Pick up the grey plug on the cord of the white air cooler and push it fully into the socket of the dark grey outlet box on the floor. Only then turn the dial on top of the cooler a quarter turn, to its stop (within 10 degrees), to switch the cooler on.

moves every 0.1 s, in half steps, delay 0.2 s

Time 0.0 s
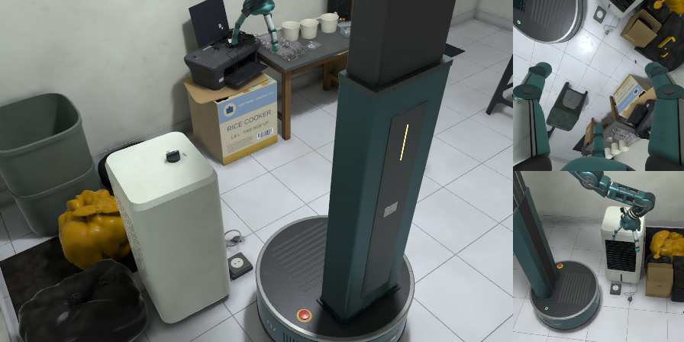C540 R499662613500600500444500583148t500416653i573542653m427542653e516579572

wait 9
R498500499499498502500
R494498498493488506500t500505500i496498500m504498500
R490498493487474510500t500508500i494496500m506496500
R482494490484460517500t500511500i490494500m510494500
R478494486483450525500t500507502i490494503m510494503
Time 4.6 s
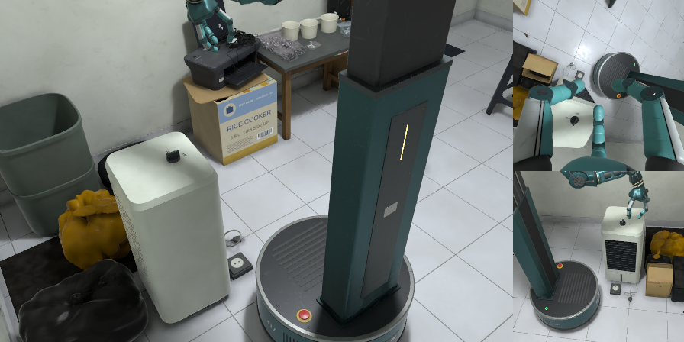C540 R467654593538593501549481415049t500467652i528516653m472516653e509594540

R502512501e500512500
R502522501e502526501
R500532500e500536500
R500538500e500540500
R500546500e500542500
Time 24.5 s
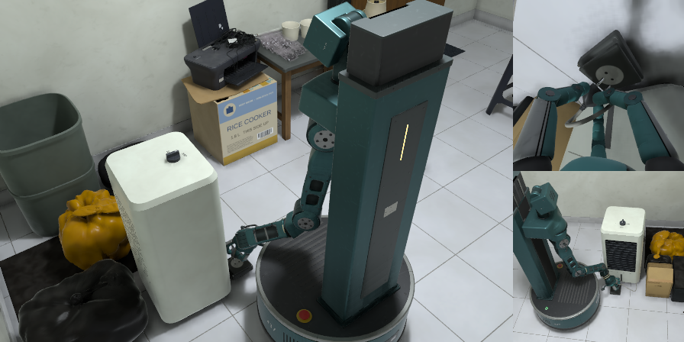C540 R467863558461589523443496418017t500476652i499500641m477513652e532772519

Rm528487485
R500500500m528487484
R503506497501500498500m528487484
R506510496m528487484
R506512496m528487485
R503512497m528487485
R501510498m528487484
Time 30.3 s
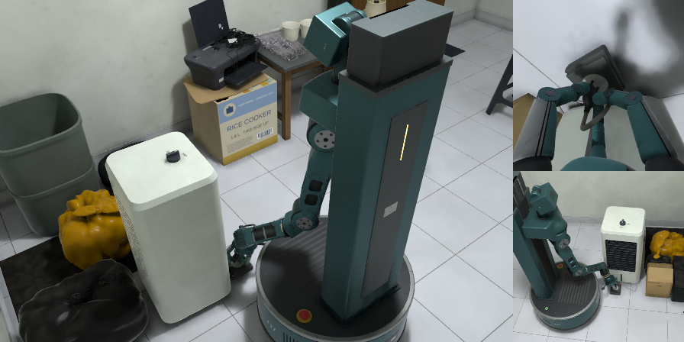C540 R470865552473595512456499410017t500475653i499500641m478513652e531772519

Rt499520491m528489485
Rt499520491m528490485
Rt499520491m528490485
Rt499520491m528490485
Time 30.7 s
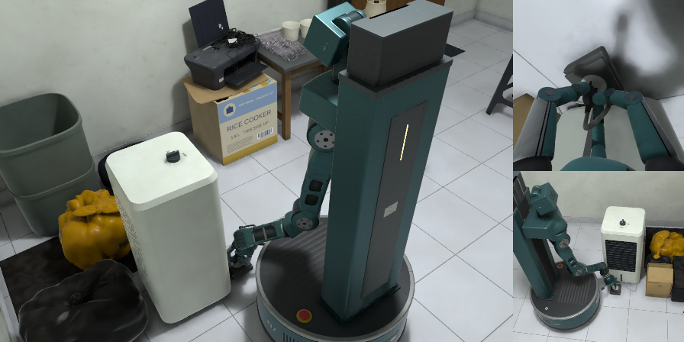C540 R470865552473596511457499410017t500475653i499500641m478513652e531772519

Rt499523489i497498498m532487482
R503504499t499528485i491495493m537484476
Rt499529484i491495492m538483474
R503506499t499529484i494496494m538483474
R503510499i496498497m538483474
R503512497t499529485m538483474
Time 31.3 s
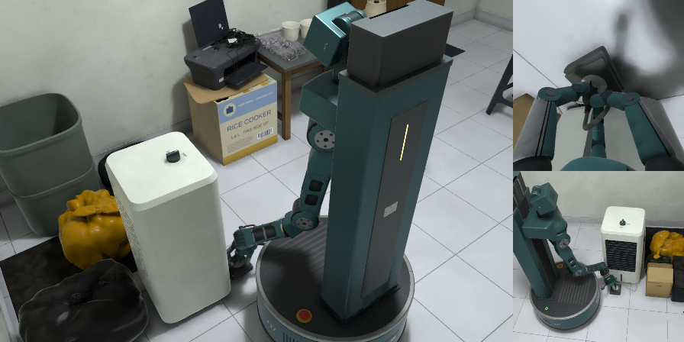C540 R470865552473596511457499410020t500476652i495497638m478512652e531772519

R503514497t499528485m538483474
R503518497t499528485m538482474
R503516499t499528485m538482474
R503516497t499528485m538483474
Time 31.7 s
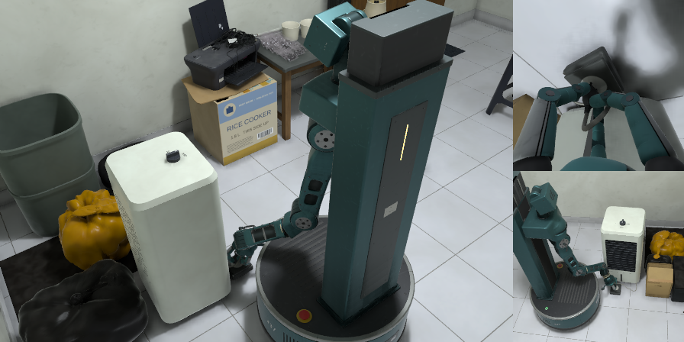C540 R470867552473596512457499410020t500476652i495497638m478513652e529771520

R503520497t499529485i497499498m538483474
R503522499t500529484i496498497m535480476
R503524499
R503524499
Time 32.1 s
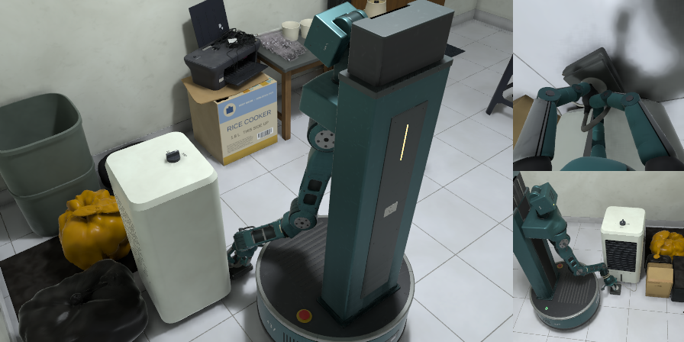C540 R470868552473595512457499410020t500476652i495497638m478513651e529771520

R503526499
R503522499
R503522499
hold
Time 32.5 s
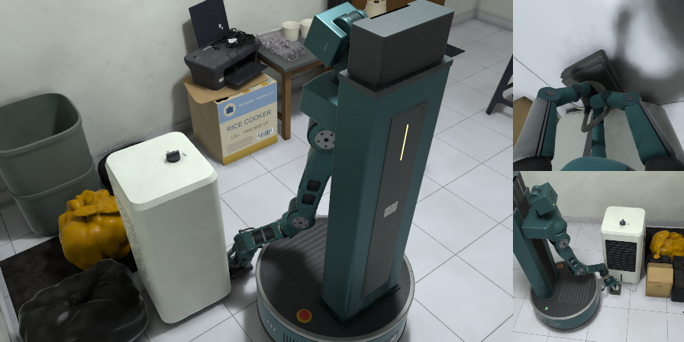C540 R470869552473595512457499410020t500477651i495497637m478513651e528771520

hold
R500514500
R500508500
R500502500
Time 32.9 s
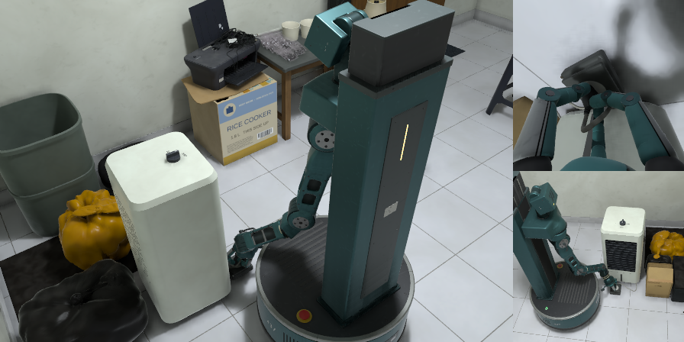C540 R470869552472595513457499410020t500477651i495497637m478513651e528771520

R500498500
R499496502
R499496502
R497496501
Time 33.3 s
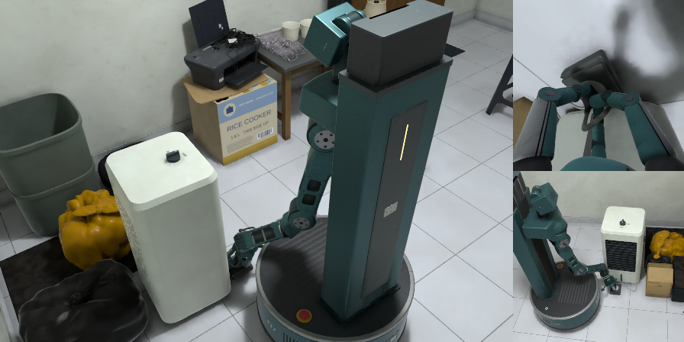C540 R470869552473596511457499410019t500477651i495497638m478513652e529771520

R497496501
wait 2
R497498501t500523487i499500499m533481478
R497500501t500513494i510506507m522487489
R497498501t500495500i527516513m502499498
R497494501t500495501i527516514m500500501
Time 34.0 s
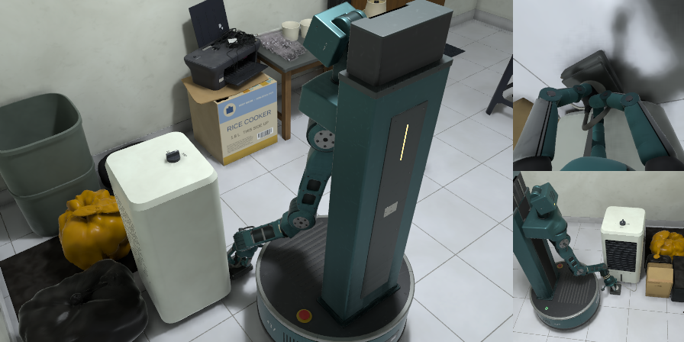C540 R471869552474596511457498410019t500479651i494497638m478513652e528771520

R500490500t500490502i524514509m495503501
R500484500t500494502i511506504m498501501
R505480498t500490501i509505501m493504500
R505474498t500498499i503502500m498501499
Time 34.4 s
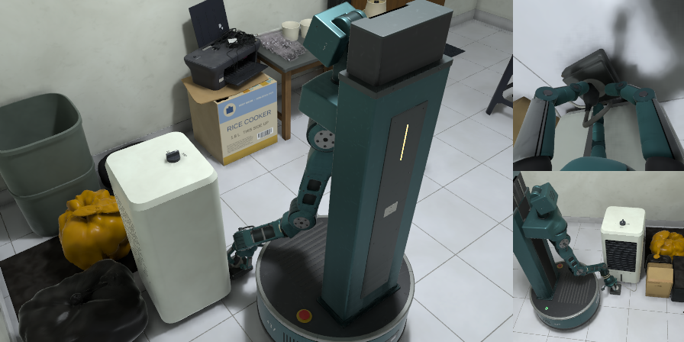C540 R470867552474596511457498410035t500473652i520512651m476514653e529771520

R505462498t500495499i507504500m495503499
R508452497t500492500i510506500m492505500
R508450497
R508454497t500494500
